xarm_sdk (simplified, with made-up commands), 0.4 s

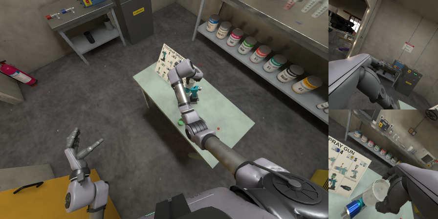R 593 -338 329, 0 -1 -100, 27 -96 1, 34, tips 10 14 124, 24 80 126, 5 45 64, -12 43 56, -28 40 52. L 383 286 451, 78 -52 -36, -61 -76 -22, 96, tips 15 12 123, 26 -105 124, 5 -106 125, -16 -106 122, -40 -102 103. Base. Head -18 69. Camera 213 -17 958, 34 -11 -93, -31 -95 0
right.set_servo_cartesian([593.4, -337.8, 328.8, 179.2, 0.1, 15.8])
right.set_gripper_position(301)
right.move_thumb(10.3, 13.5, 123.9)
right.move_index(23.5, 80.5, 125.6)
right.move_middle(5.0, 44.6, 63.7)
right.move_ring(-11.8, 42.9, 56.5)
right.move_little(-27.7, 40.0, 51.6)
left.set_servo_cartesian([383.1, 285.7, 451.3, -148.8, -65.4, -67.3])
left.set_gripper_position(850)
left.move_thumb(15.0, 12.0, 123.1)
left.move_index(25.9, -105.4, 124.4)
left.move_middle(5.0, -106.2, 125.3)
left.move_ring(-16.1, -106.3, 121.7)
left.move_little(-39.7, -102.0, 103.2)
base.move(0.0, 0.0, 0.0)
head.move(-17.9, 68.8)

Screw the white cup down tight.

right.set_servo_cartesian([593.2, -335.4, 328.9, 179.2, 0.1, 4.3])
right.set_gripper_position(160)
right.move_thumb(23.3, 40.5, 118.9)
right.move_index(20.6, 51.1, 118.8)
right.move_middle(5.0, 44.6, 62.5)
right.move_ring(-11.6, 42.6, 56.0)
right.move_little(-27.8, 40.3, 50.3)
left.set_servo_cartesian([383.3, 286.2, 451.3, -148.7, -65.4, -67.4])
base.move(0.2, 0.1, 0.0)
head.move(-17.8, 68.8)
